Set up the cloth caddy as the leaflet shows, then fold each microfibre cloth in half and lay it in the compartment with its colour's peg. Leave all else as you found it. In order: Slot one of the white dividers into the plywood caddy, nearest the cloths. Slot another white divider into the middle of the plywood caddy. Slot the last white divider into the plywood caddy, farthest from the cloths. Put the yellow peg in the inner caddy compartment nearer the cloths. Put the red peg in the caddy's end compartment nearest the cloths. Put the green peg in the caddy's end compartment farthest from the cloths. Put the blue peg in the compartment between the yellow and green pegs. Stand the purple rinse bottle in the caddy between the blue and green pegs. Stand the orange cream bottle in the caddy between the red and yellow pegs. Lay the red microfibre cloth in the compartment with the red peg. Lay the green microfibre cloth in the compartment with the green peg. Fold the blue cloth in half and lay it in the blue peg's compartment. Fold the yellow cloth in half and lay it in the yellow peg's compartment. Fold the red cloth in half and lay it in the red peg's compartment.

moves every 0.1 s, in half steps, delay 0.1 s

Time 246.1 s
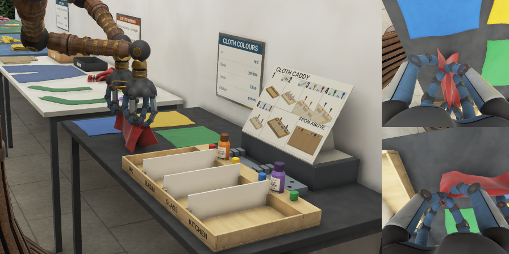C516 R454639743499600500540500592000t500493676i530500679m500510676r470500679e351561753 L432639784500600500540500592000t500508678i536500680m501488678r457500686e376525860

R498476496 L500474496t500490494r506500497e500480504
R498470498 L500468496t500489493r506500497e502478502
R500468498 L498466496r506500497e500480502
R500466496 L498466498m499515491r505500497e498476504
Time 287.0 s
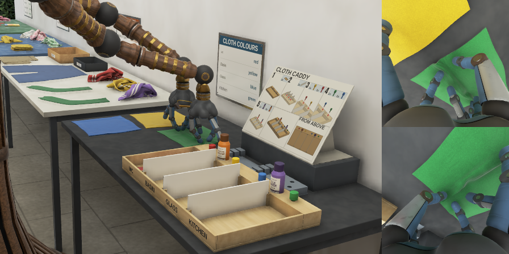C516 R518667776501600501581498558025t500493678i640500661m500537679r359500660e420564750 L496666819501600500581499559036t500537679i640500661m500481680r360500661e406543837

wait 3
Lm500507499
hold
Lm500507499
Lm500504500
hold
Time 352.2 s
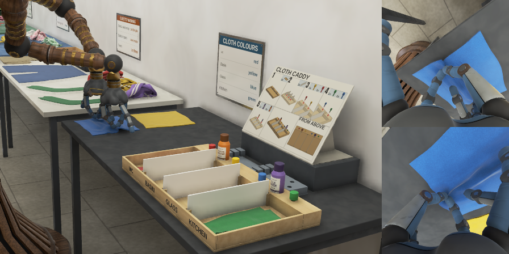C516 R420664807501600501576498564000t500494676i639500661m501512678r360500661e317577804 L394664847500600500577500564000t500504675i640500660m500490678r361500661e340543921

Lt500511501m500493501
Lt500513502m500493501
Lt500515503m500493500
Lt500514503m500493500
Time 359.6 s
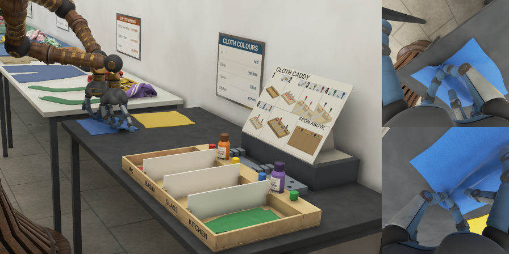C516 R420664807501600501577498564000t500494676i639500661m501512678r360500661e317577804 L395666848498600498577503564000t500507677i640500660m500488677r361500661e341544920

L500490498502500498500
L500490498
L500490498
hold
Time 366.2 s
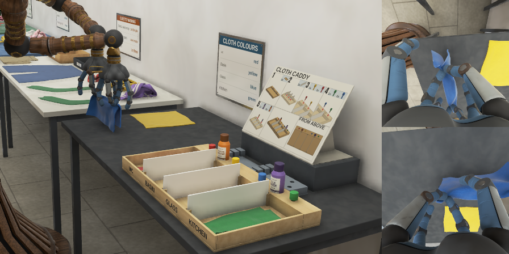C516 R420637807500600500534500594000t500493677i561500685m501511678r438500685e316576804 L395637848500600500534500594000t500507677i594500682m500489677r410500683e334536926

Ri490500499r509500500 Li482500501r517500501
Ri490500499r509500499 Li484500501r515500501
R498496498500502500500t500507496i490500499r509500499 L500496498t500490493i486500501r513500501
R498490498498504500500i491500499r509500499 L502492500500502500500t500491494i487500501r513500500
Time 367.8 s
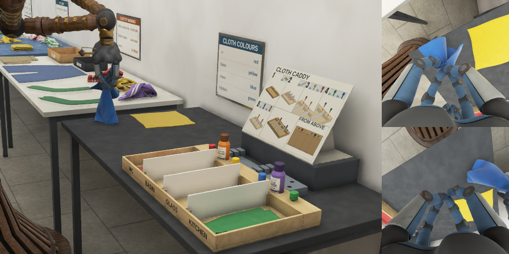C516 R412618808500600499568500573000t500496675i520500679m500510677r479500679e308556815 L405618855500600500568500573000t500506676i528500681m500489677r476500680e338518928

R496496500
R500500498500500500500
L500500496
L498498496
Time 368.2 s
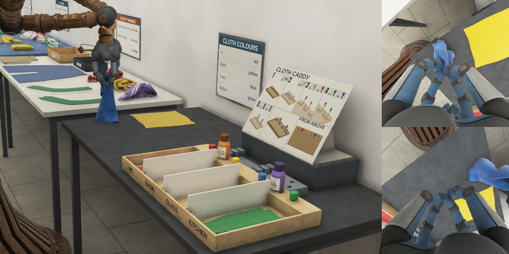C516 R411616809500600499573501569000t500496675i520500679m500510677r480500679e307554815 L406616857500600500573500569000t500506676i524501680m500489677r480500679e338516928

hold
L500498498
hold
hold
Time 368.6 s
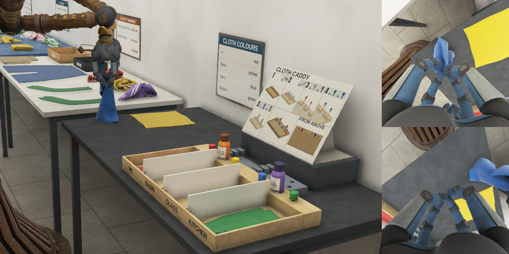C516 R411616809500600499573501569000t500496675i520500679m500510677r480500679e307554815 L406616857500600500573500569000t500506676i524501680m500489677r480500679e338516928

hold
hold
hold
hold
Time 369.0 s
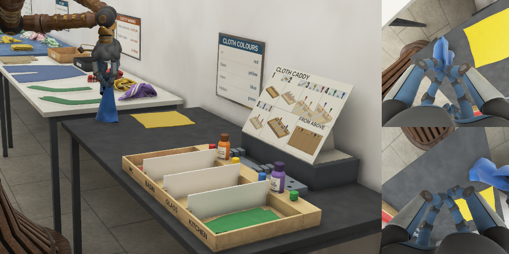C516 R411616809500600499573501569000t500496675i520500679m500510677r480500679e307554815 L406616857500600500573500569000t500506676i524501680m500489677r480500679e338516928

hold
hold
hold
hold
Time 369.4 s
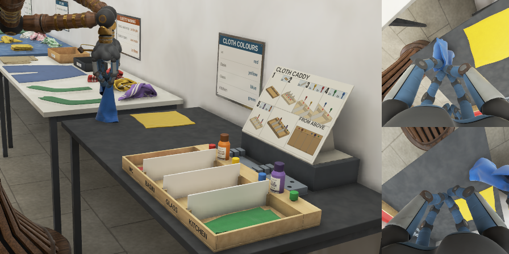C516 R411616809500600499573501569000t500496675i520500679m500510677r480500679e307554815 L406616857500600500573500569000t500506676i524501680m500489677r480500679e338516928

hold
hold
hold
hold
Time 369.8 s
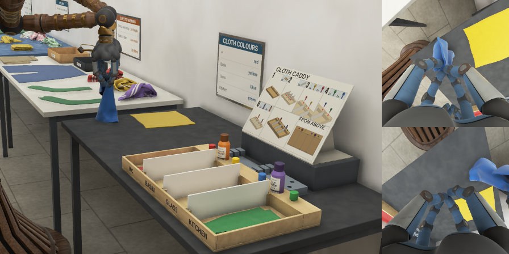C516 R411616809500600499573501569000t500496675i520500679m500510677r480500679e307554815 L406616857500600500573500569000t500506676i524501680m500489677r480500679e338516928

hold
hold
hold
hold
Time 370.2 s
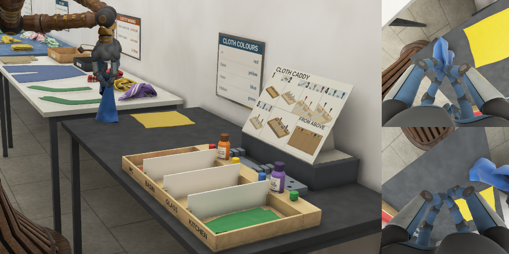C516 R411616809500600499573501569000t500496675i520500679m500510677r480500679e307554815 L406616857500600500573500569000t500506676i524501680m500489677r480500679e338516928

hold
hold
hold
hold
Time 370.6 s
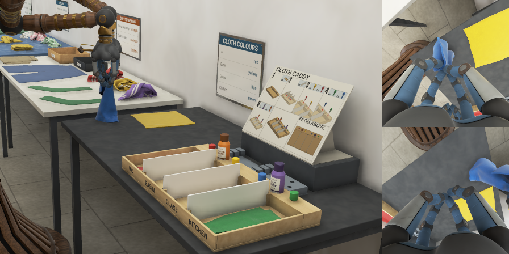C516 R411616809500600499573501569000t500496675i520500679m500510677r480500679e307554815 L406616857500600500573500569000t500506676i524501680m500489677r480500679e338516928

hold
hold
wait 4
Rt500494503i506500500m500503500r494500500
Rt500493500m500506501
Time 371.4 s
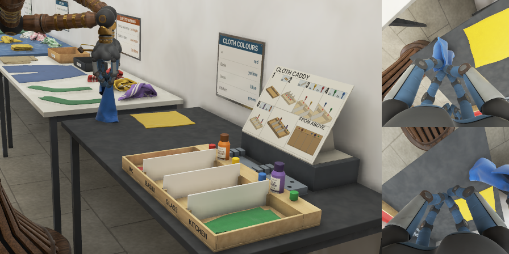C516 R411616809500600499573501569000t500496675i520500679m500510677r480500679e307554815 L406616857500600500573500569000t500506676i524501680m500489677r480500679e338516928

Rt500493500i506500500r494500500
Rt500492500i513500505m500506500r487500505
Rt500492500i513500504m500506500r487500504
Rt500492500i513500504m500506500r487500504
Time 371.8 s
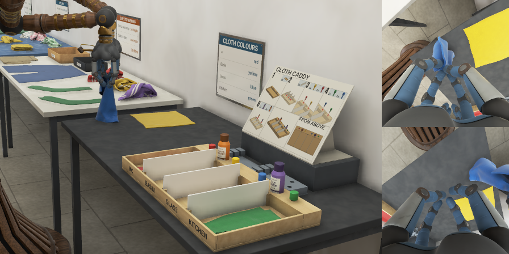C516 R411616809500600499573501569006t500489675i526500679m500515678r474500679e307554815 L406616857500600500573500569000t500506676i524501680m500489677r480500679e338516928

Rt500492500i513500503m500506500r487500503
Rt500492499i513500503m500506500r487500503
Rt500491500i514500503m500506500r486500503
Rt500489501i514500502m500506500r486500502
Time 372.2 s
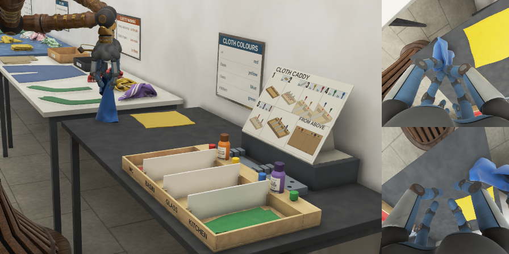C516 R411616809500600499573501569025t500478675i544500685m500522677r456500685e307554815 L406616857500600500573500569000t500506676i524501680m500489677r480500679e338516928

Rt500487502i514500502m500506499r486500502
Rt500486502i514500501m500506499r486500501
Rt500486502i514500501m500506499r486500501
R500498496502502500500t500485502i514500500m500507500r486500500 L500496498
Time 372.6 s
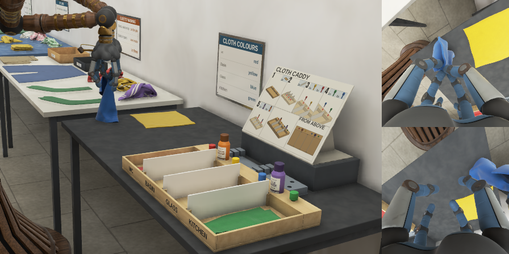C516 R411616809500600499573501569046t500463677i560500688m500529677r440500687e307554815 L406616857500600500573500569000t500506676i524501680m500489677r480500679e338516928

R502500496504504500500t500485501i514500500m500508501r486500500 L502492498500502500500
R504500496510506501500t500486501i514500499m500509502r486500499 L506486497500504500500
R504500496514508501500i514500499m500509501r486500499 L508480497500506500500
R505502493516510500500i514500498m500509501r486500498 L510476497500506500500
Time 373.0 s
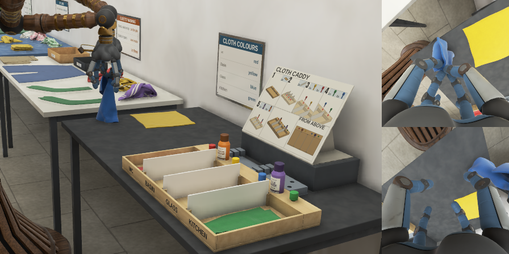C516 R411616809500600502574499567069t500447679i575500688m500536677r425500688e308554816 L407615857500600500573500568000t500506676i524501680m500489677r480500679e338515928

R505504493516512500500i514500497m500509501r486500497 L512476497500506500500
R505502493518512500500i514500497m500509501r486500497 L512474497500506500500
R505502493518512500500i514500496m500509501r486500496 L512474497500508500500
R505504493518512500500i513500496m500509501r486500496 L512474497502508500500
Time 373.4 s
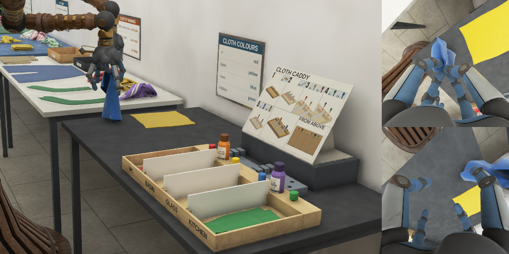C516 R413617809500599516580490559087t500441679i593500685m501548678r407500685e311552818 L410610857500600500577500564000t500506676i524501680m500489677r480500679e339512928

R505502493518512500500i511500496m499509500r488500496 L512474497502506500500
R505502493518512500500i511500496m499507500r489500496 L512474497500506500500
R505504493518512500500i510500496r490500496 L512474497500508500500e506484497
R505504493520512500500i509500496m500502500r491500496 L512474497500506500500e510480495
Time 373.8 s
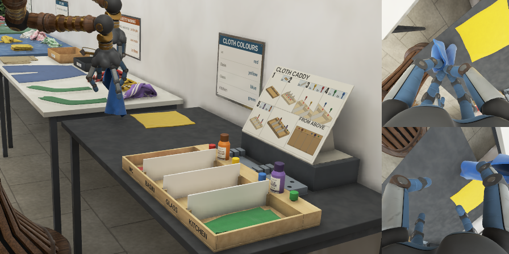C516 R414618809502596528585484551096t500441679i606500681m500557679r393500681e314550820 L412605857500600500580500560000t500506676i524501680m500489677r480500679e341509927

R505502493520512500500i508500496r492500496 L514476497500506500500
R505502493518512500500i508500496r493500496 L516476496500506500500
R505504493518512500500i508500496r493500496 L518476496500506500500
R506504495518512500500i508500495r493500495 L518480496500506500500
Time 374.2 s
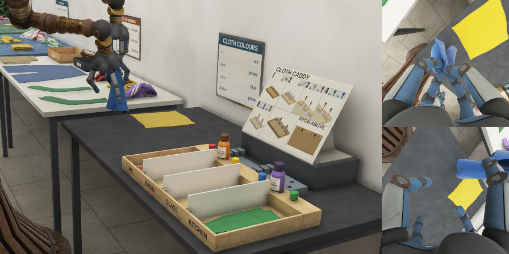C516 R416619808505590543589477538099t500441679i618500676m500559679r382500676e318548822 L416599857500600500583500556000t500506676i524500680m500489677r480500679e342505926

R506504495518512500500i507500496r492500495 L520480494500506500500
R506504495518512500500i506500496r492500495 L520480494500510500500
R506504497518512500500i507500495r491500494 L522482496500512500500
R506502497518512500500i506500495r491500494 L522484496500512500500
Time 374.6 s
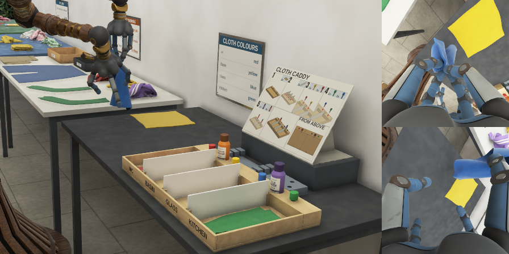C516 R418620808510583554593472526099t500440679i626500671m500559679r373500670e323547823 L420595856500600500586501550000t500506676i524500680m500489677r480500679e345504925

R508502497518512500500i507500495r492500494 L522484494502512500500
R508504497518512500500i508500494r492500494 L523484494502510498500
R508504497518512500500i509500493r494500495 L523486494500510498500
R508504499518512500500 L524488496500510500500e515494490
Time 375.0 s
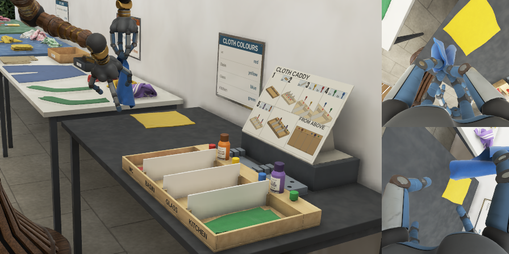C516 R420620809515575564594470513099t500440679i634500666m500559679r364500664e328545825 L426591856500600500590500543000t500506676i524500680m500489677r480500679e349502923

R506504501518512500500 L524488496500508500500e521494486
R508504501518512500500 L523486494500508500500e517494488
R508504501518512500500e535490507 L523486494500510500500
R508502501518512500500 L525486493502510498500
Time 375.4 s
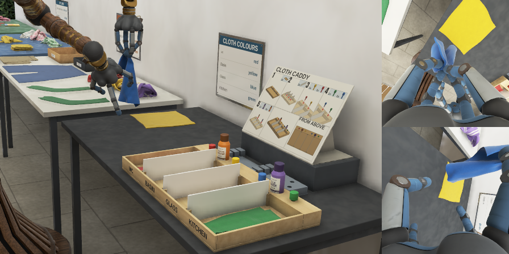C516 R422621810522566572595469500099t500440679i640500661m500559679r360500661e334544827 L431589855500600500593501536000t500506676i524500680m500489677r480500679e352501920

R508502503518512500500 L523488494502510498500
R510504503518512500500 L523488494500508500500
R511504505518512500500 L523486494500508500500
R511504505518512500500 L523486494500510500500
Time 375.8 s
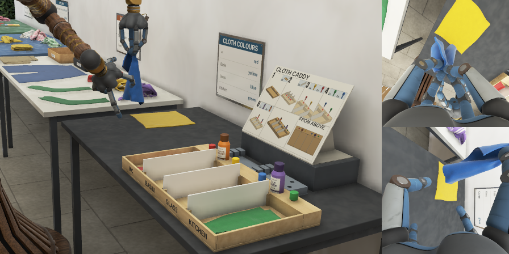C516 R424621811529555578594470486099t500440679i640500661m500559679r360500661e341542828 L437586855500600500596500529000t500506676i524500680m500489677r480500679e356500917

R511502505518512500500e514508499 L523486494500510500500
R511502507518512500500e493522493 L523486494500510500500
R511504507518512500500e487526491 L523486494502508498500
R511502509518514500500e483524490 L523486494502508498500
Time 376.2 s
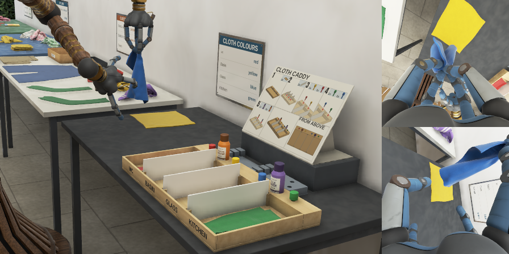C516 R427622813535545582593473475099t500440679i640500661m500559679r360500661e343544827 L442584854499600500597501523000t500506676i524500680m500489677r480500679e359499915

R511502509518514500500e481526488 L523488494500510500500
R513504509518512500500e481526488 L523488494500510500500
R513504509518512498500e483524488 L523486494500508500500
R511504509518514498500e481522488 L523486494500510500500
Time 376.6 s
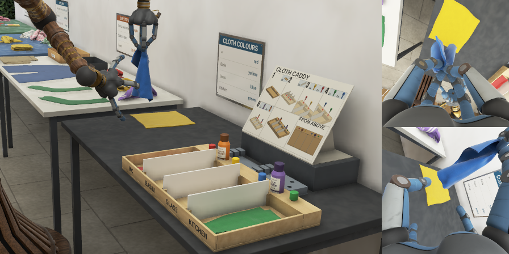C516 R431623816544533584590479461099t500440679i640500661m500559679r360500661e339550825 L448581853500600500599500515000t500506676i523500680m500489677r480500679e363499912

R511502509520514500500e481520490 L523486494500510498500
R511500509520512500500e485516491 L524486496502508498500
R511502507518512500500e477522486 L523488494502508500500
R513504509518512500500e462530480 L523488494500510500500
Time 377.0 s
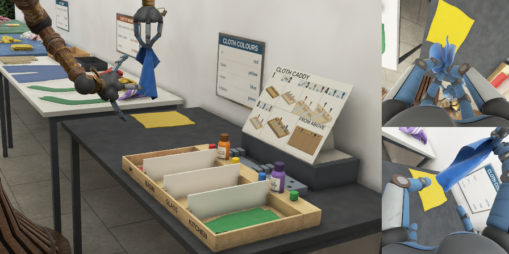C516 R434623819552520583585485450099t500440679i640500661m500559679r360500661e335554822 L454578853500600500600500508000t500506676i523500680m500489677r480500679e366498908

R513504509518514500500e458530478 L523486494500510500500
R511502509518514498500e462526480 L523486494500510498500
R509502511518512498500e468524481 L523488494500508498500
R511502509516512500500e476518484 L522488494502508500500
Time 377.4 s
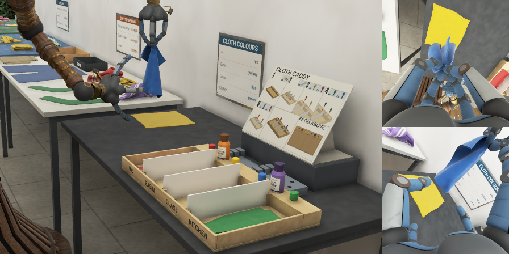C516 R437623821560509580580493441099t500440679i640500661m500559679r360500661e326560818 L460576852500600500600500500000t500506676i523500680m500489677r480500679e370497905

R511502507512510501500e483512488 L518490494502508500500
R506502503510508499500e491508493 L512492495
R502500502 L506494495500502500500
R500500500502502500500 L502496496
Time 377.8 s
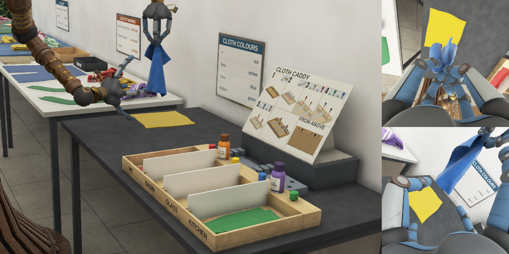C516 R440624823565501576576499435099t500440679i640500661m500559679r360500661e321563815 L464574852500600500600500495000t500506676i523500680m500489677r480500679e373497902

hold
hold
hold
hold
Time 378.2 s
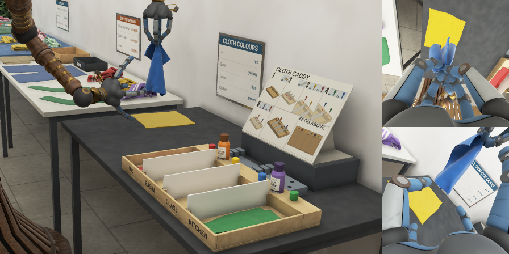C516 R440624824566500575575500434099t500440679i640500661m500559679r360500661e321563815 L464574852500600500600500494000t500506676i523500680m500489677r480500679e373497901

hold
L500500496
hold
hold
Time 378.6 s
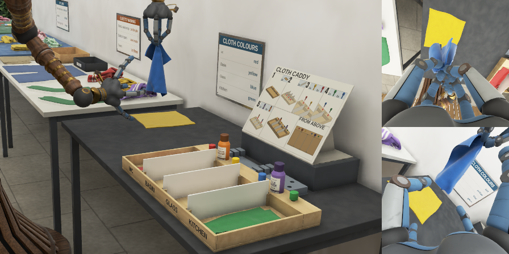C516 R440624823566500575575500434099t500440679i640500661m500559679r360500661e321563815 L464574851500600500600500494000t500506676i523500680m500489677r480500679e373497901

hold
hold
hold
hold
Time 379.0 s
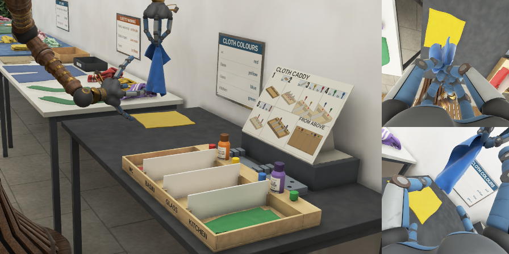C516 R440624823566500575575500434099t500440679i640500661m500559679r360500661e321563815 L464574851500600500600500494000t500506676i523500680m500489677r480500679e373497901

hold
hold
hold
hold
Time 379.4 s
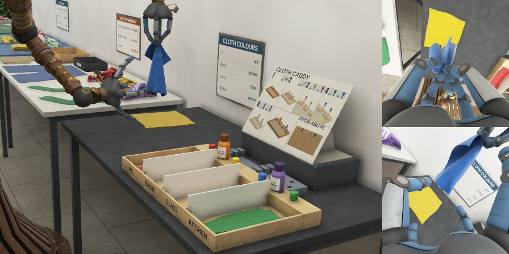C516 R440624823566500575575500434099t500440679i640500661m500559679r360500661e321563815 L464574851500600500600500494000t500506676i523500680m500489677r480500679e373497901

hold
hold
R502498498
R506498497500498500500
R512498499500494500500 L500498496
